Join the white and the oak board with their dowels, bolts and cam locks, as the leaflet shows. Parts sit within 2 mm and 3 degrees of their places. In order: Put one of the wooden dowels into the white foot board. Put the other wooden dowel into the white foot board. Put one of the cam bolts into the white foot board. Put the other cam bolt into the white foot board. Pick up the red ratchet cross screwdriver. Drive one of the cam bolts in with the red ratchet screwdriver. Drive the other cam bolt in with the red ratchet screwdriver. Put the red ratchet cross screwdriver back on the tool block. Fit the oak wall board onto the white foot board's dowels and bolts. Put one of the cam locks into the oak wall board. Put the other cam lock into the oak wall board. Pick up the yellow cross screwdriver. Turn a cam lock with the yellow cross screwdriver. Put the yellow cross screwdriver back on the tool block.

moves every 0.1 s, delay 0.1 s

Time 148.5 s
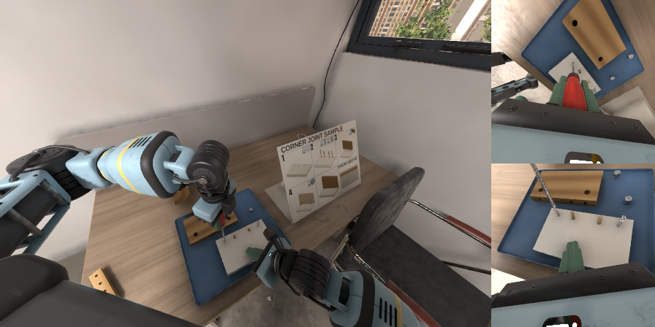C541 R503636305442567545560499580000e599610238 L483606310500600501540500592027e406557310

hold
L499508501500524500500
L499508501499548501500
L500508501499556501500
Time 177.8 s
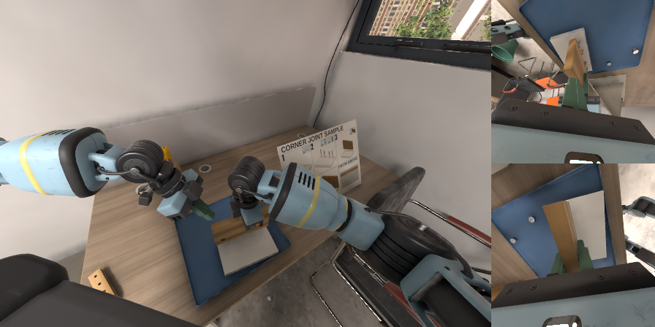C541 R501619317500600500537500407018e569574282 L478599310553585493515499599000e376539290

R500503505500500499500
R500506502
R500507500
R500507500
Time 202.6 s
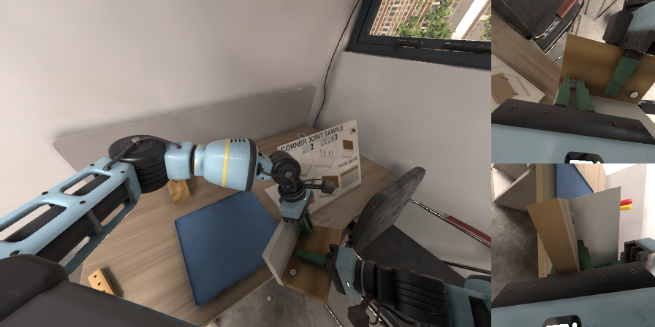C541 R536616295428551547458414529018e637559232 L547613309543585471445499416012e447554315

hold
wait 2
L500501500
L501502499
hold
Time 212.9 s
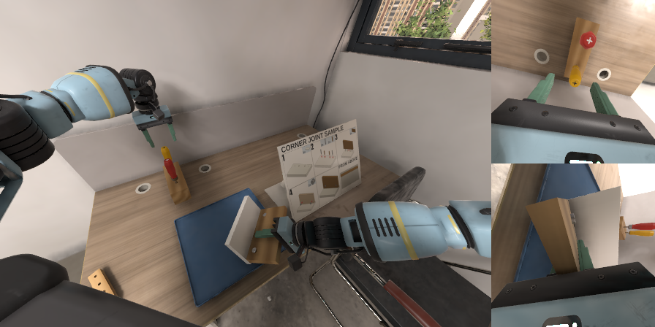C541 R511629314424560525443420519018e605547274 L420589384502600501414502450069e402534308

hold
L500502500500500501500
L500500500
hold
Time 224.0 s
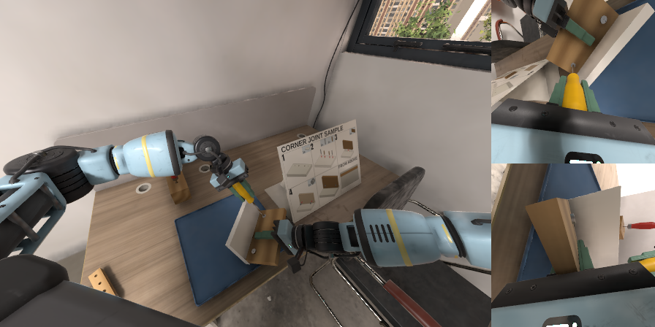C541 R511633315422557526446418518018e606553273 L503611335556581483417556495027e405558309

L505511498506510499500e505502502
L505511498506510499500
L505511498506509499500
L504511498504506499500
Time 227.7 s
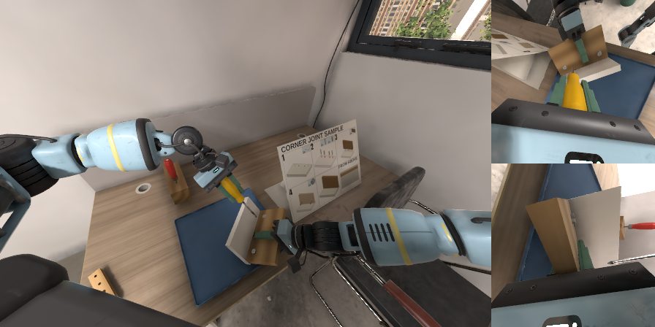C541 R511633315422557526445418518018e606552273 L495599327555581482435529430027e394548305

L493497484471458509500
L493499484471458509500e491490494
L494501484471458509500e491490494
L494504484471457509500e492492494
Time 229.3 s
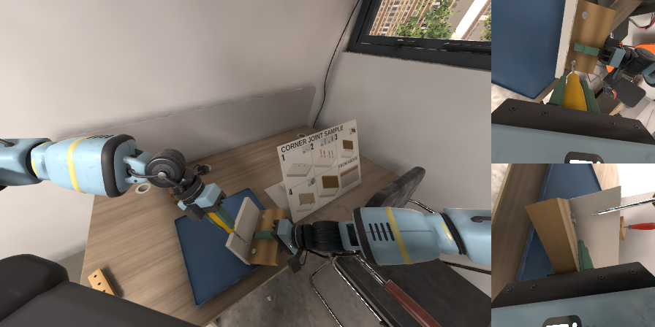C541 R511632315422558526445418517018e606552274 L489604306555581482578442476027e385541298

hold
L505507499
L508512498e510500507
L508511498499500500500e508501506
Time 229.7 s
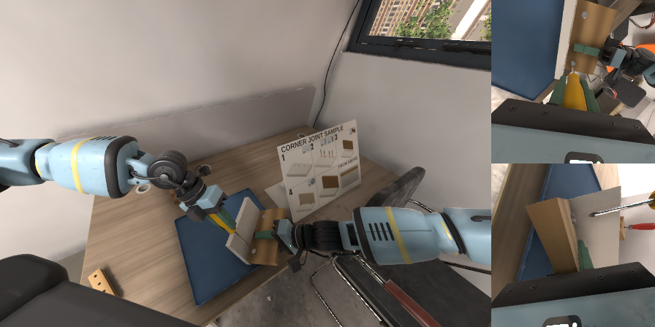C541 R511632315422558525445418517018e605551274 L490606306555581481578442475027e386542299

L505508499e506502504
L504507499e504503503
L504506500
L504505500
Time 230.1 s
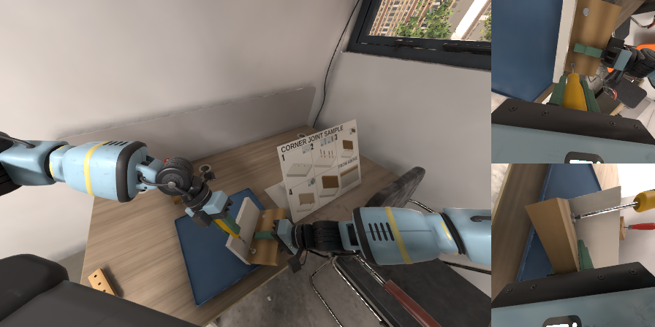C541 R511633315422558525445418517018e605552274 L492609305555581481578442476027e389543301

L504506500
L503505500
hold
hold
R500509499 L502505500
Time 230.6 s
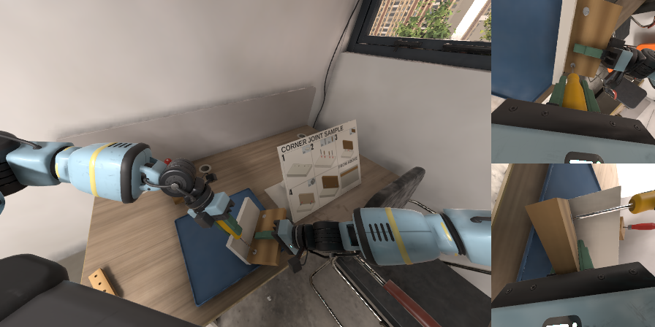C541 R511633315422557526446418517018e606552274 L494610305555581481578442476027e390544302

R499509499 L503506499
R498509499 L504507499
R497509500 L505508499501501500500
L505509499505508498500
L504509499510515496500
L504509499513518495500
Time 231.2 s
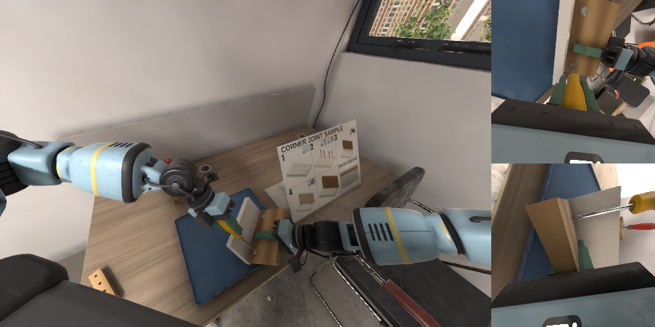C541 R511633315422557525446418517018e605552274 L494610305555581481576442470027e390544303

L505508499513519496500
L505508499513518496500
L504509498512517496500
L504509499508511497500e505501503
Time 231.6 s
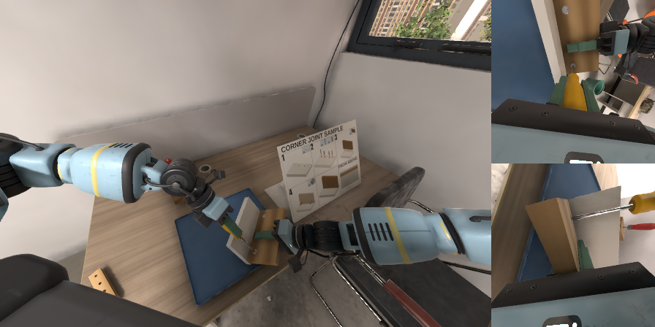C541 R511633315422557525446418517018e605552274 L494610305555582481560446440027e390545303

Le504501503
hold
hold
L504509499512517496500
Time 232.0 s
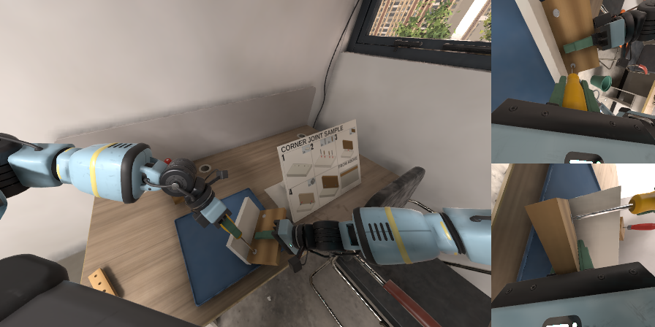C541 R511633315422557525446418517018e605552274 L494610305555581481552449431027e390545302

L504509498524535492500
L504509498528541491500e503505502
L504509499528542491500e505504503
L504509499529543491500e503507502
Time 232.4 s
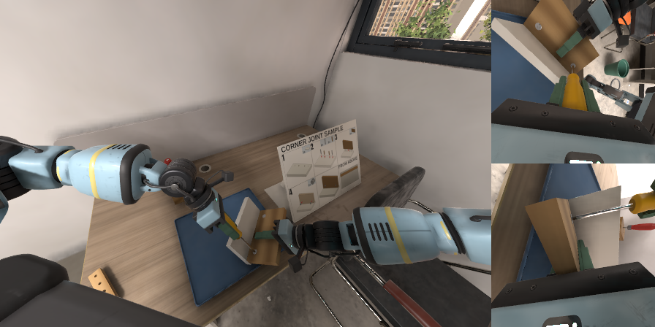C541 R511633315422557525446418517018e605552274 L494610305555581481514469406027e390546302

L504509499529542491500e503507502
L504509499529542491500e503506502
L504509499529542491500e504506502
L504509499529542491500e504506502
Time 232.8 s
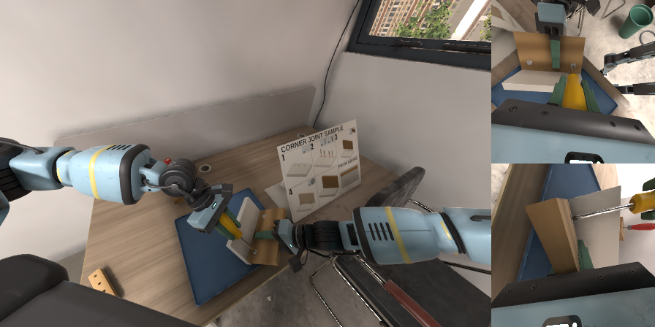C541 R511632315422557525446418517018e605551274 L494610305555582481452513413027e390547302

L503509499529543491500e502508501
L503509499529542491500e502507501
L503509499527540491500e502505501
L504509500520528494500
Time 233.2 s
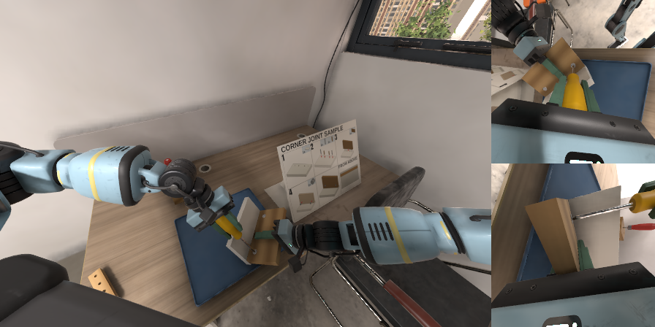C541 R511633315422557525446418517018e605551274 L494610305555581482418549471027e389549301

L504509500511516497500
L504509500508511498500
L504509499507509498500
L504509499507509498500
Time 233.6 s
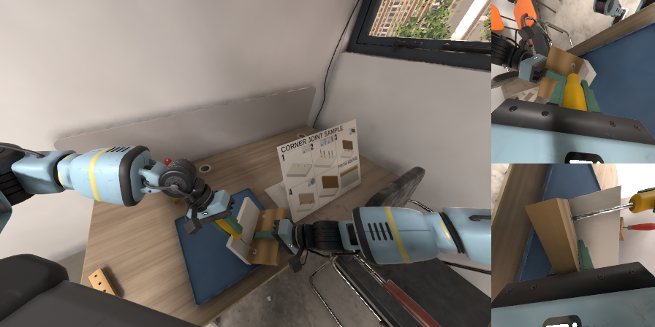C541 R511633315422557525446418517018e605551274 L494610305555581481418557509027e389550301

L504509499506508498500
L504509500504505499500
hold
R496509500
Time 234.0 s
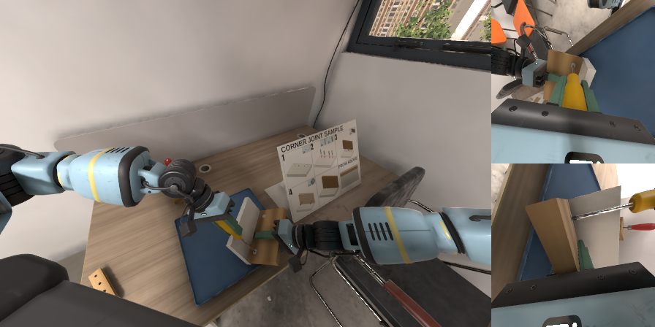C541 R511633315422557525446418517018e605552274 L494610305555581482421558521027e389550301

hold
hold
L504509499503503499500
L504509499504506499500
L504509499505506499500
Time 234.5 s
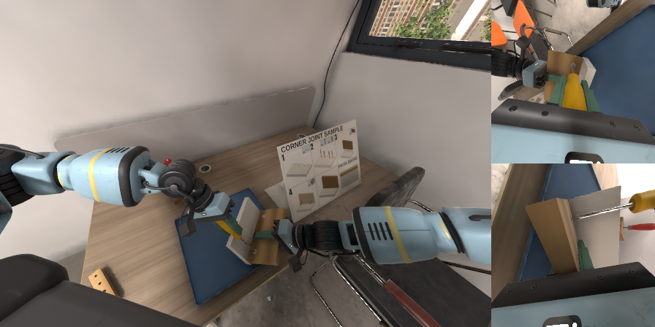C541 R511633315422557525446418517018e605551274 L494610305555581482422558524027e389550301

L504509499505506498500
L504509499504505499500
hold
hold
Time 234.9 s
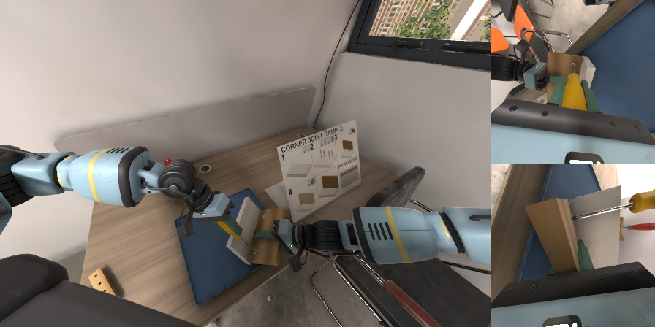C541 R511633315422557525446418517018e605551274 L494610305555581482424558530027e389550301

hold
L504509499500500500500
L504509499498497500500
R497509499 L503507499
R498509499 L502505499500499500500
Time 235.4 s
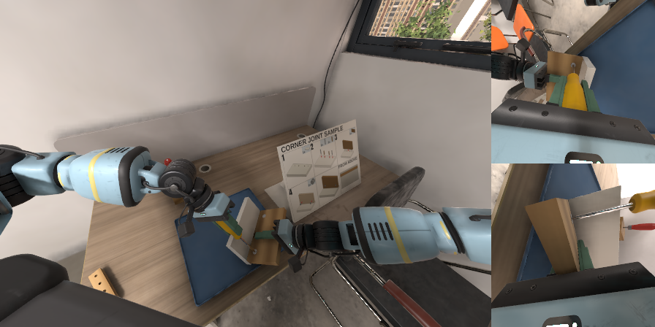C541 R511633315422557525446418517018e605551274 L494610305555581482424558527027e389550301

R499509499 L501503500
R500509498 L500502500
R501509498
L500502501
hold
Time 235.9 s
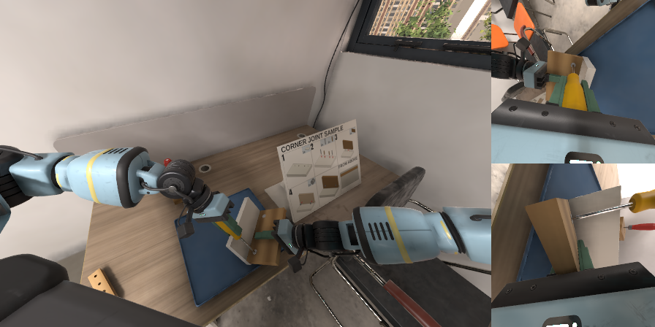C541 R511633315422557525445418517018e605551274 L494610305556581482423559527027e388550300

hold
hold
hold
Re494498504
hold
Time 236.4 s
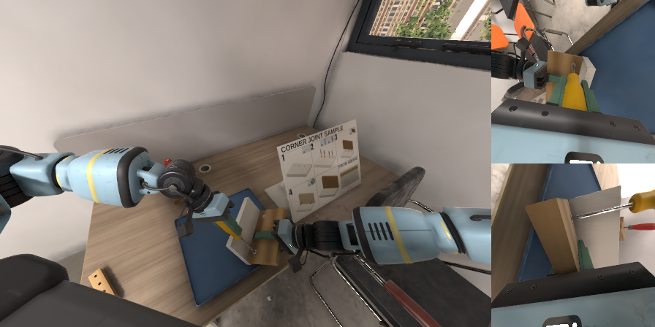C541 R511633315422557525445418517018e605551274 L493610305556581482424559527027e388551301

Re491495506
hold
Re488492508
R501509498498500497500e484488510
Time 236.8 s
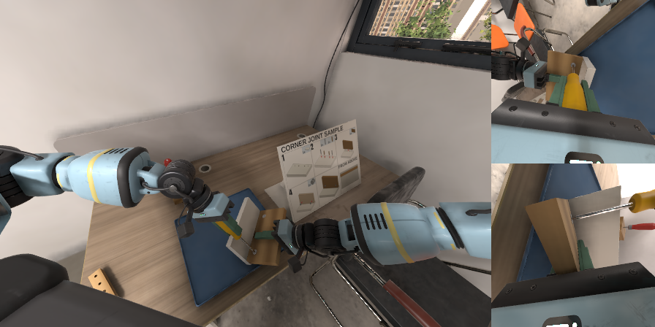C541 R511633315422557525446418517018e603548275 L493610305556581482424559527027e388550301

R501507498498500496500e486488508 L496496501
R501502498 L489486504
R500498499497500492500 L484474506
R497493501495500485500e482473508 L483464505e486482489
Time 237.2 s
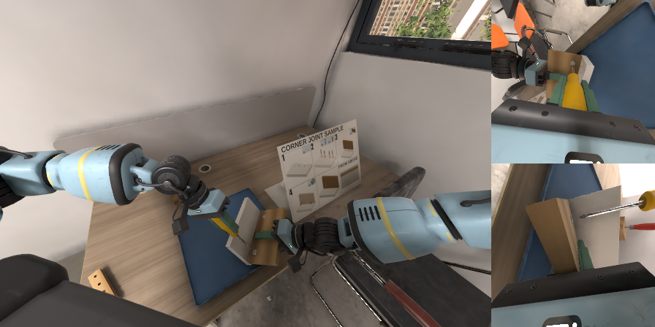C541 R511632315424560525443420518018e599543277 L490606306556581483423558527027e386549299

R493489503494500480500e478471509 L484461506500500501500
R491488504493500478500e480482507 L484464510500499502500
R492490504493499477500e479488507 L482469517501496504500
R493494505493499475500e466487510 L476478533504490509500
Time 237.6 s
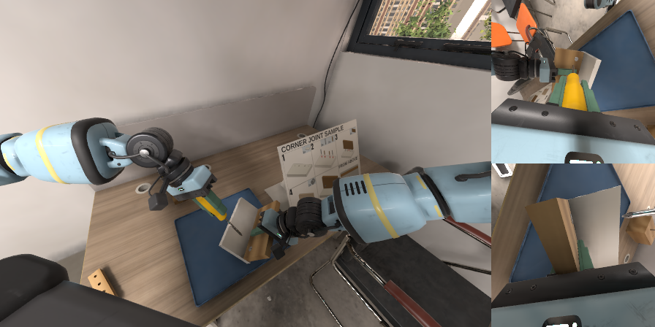C541 R507629315447583517421444526018e591534281 L483590310554583484422556526027e381542294

R493500505493499474500 L470488547506485513500
R492506504492499474500 L465494555508483515500
R493508504493500476500 L464496557509482515500
R494509503495500481500e460512506 L464495558510481515500e507488503
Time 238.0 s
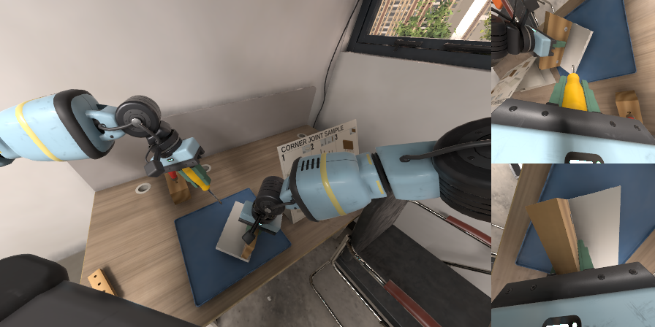C541 R504630317483598504406482529018e572531285 L469585331538592503408538512027e380537293

R496509502497500487500e477517503 L465495557511481514500e508488505
R498509501e491516502 L464495557511481513500e508491506
R499508501500500499500e499512501 L462498555509481511500e509494507
R501508500e502511501 L458502552504482509500
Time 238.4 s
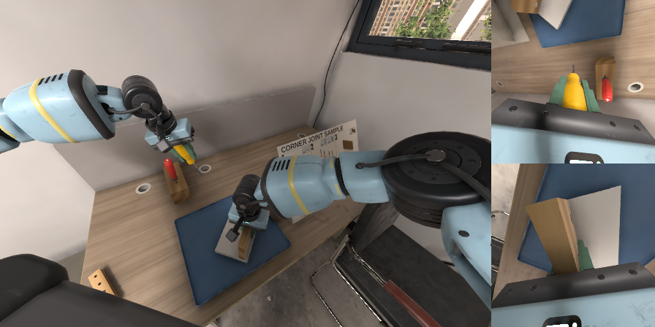C541 R502633318499600500405499530018e560537287 L453583356515596524402519488027e382532295

Re502511501 L456506548498484506500
L454511542492485504500
R501509500 L456512536489487502500
L461513528488490501500
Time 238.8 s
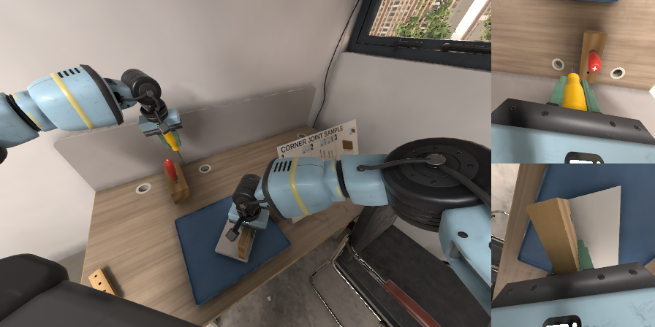C541 R502633318499600500405499530018e561539288 L434585375502598520407509465027e388532300

L467512523488492501500
L473512519490493501500
L480514514493494500500
L487514509495496500500
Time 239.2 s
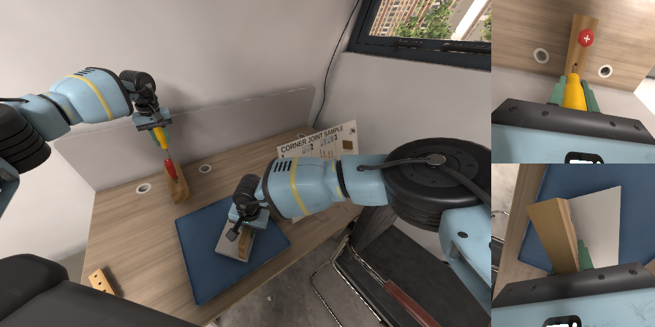C541 R502633318499600500405499530018e561539288 L420590384500600504412502452027e398535307

L494509505
hold
L500502501
hold
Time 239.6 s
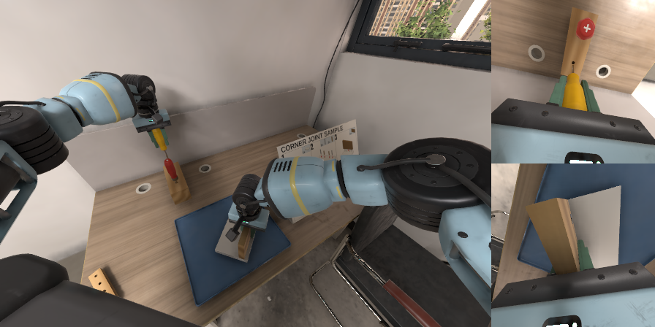C541 R502633318499600500405499530018e561539288 L418593385500600501413500450027e403537309

hold
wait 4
L500501502
L500501503
hold
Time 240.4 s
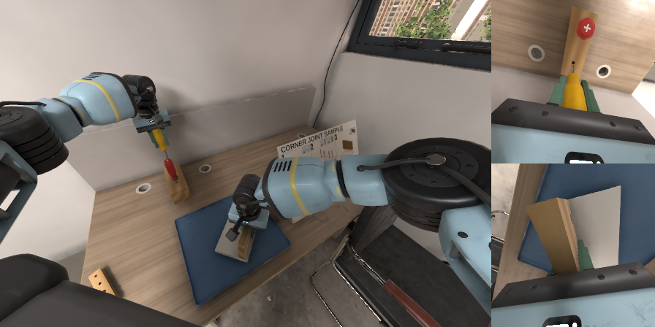C541 R502633318499600500405499530018e561539288 L418593386500600501413500450027e403537309

hold
L500502501
L499510502500500501500
L499519502
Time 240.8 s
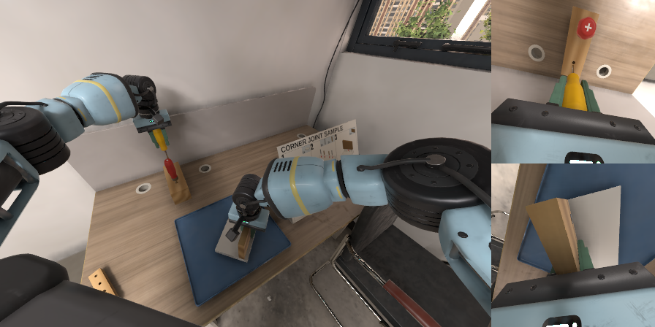C541 R502633318499600500405499530018e561539288 L418594386500600501413500450027e404537310

L500520502
L500515502
L500513501
L500512501
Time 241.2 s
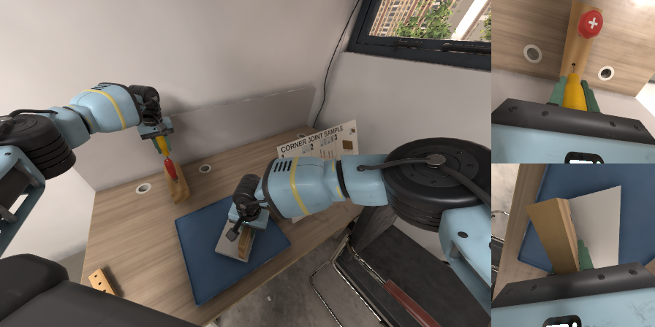C541 R502633318499600500405499530018e561539288 L418601386499600501413500450027e404541310

hold
L499503502
L499501501501500500500
hold
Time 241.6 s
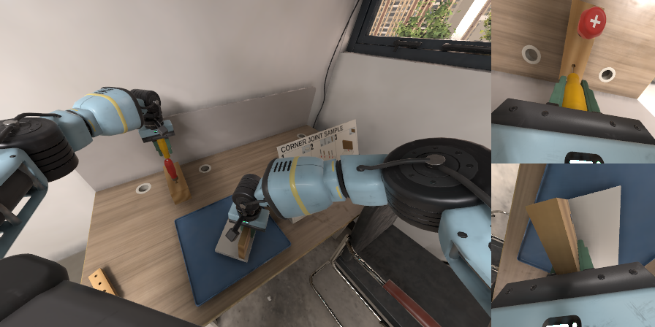C541 R502633318499600500405499530018e561539288 L418604386499600500413500451027e405542310

hold
L500512502
L500523502
L500527502
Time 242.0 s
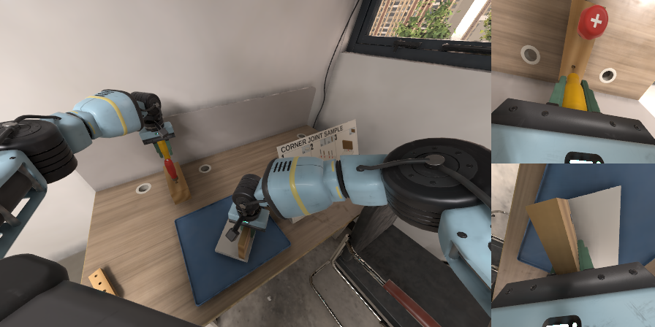C541 R502633318499600500405499530018e561539288 L418607386499600501413500450027e404543310

L500523502
L500519502
L500514502
L499508502
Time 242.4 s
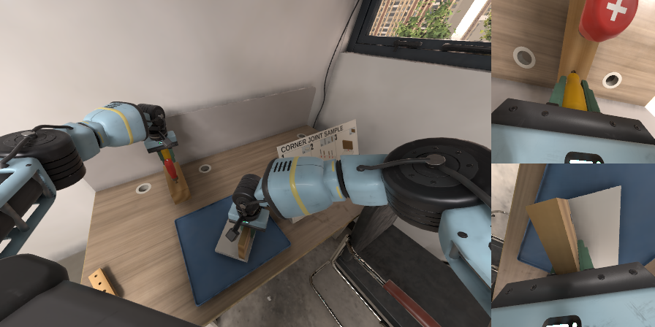C541 R502633318499600500405499530018e561539288 L418616386499600501413500451027e405548310

hold
hold
R500501501500500500500 L500501501500500500500
hold
hold
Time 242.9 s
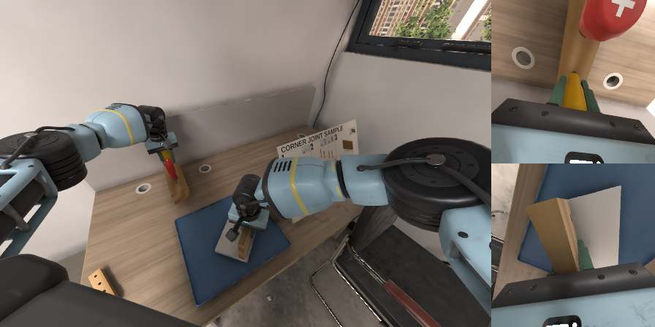C541 R502633318499600500405499530018e561539287 L418617386500600500413500450027e406549310

hold
hold
R500500500 L500500500500500500500
hold
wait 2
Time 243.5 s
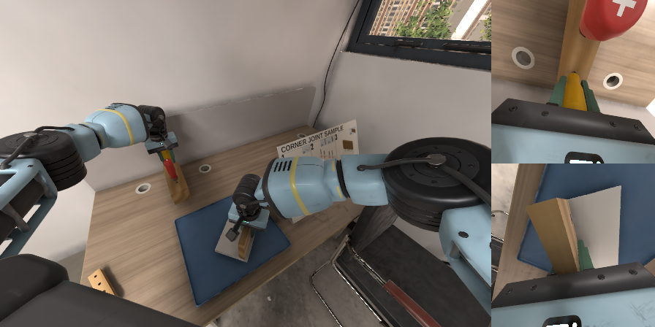C541 R502633318499600500405499530018e561539287 L418617386500600500413500450027e406549310

R500500500500500500522 L500500500500500500528
hold
hold
hold
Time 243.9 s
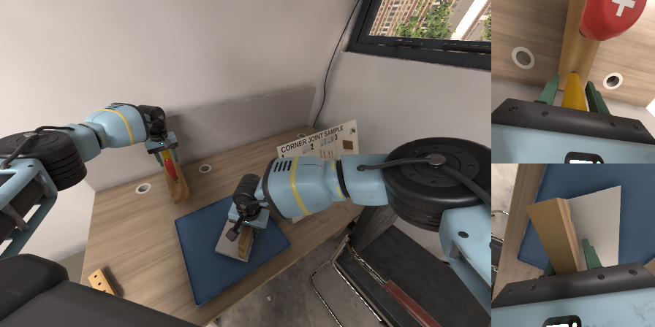C541 R502633318499600500405499530040e561539287 L418617386500600500413500450055e406549310

R500499500 L500499500
R501492499499500499500 L500489501501500501500
R501482498 L500475501
R501470499 L500462500
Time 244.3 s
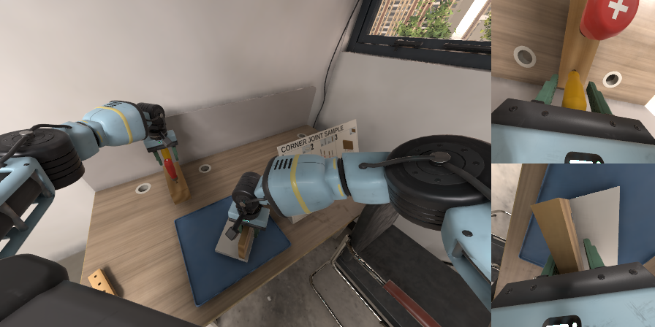C541 R502630318500600500405500530040e562538287 L418613386499600501413500451055e405548310

R501461500 L500454499
R501457499502500501500 L500452498501500500500
R502460496503500502500 L500455495503500500500
R505471492506500503500 L500468491508500501500
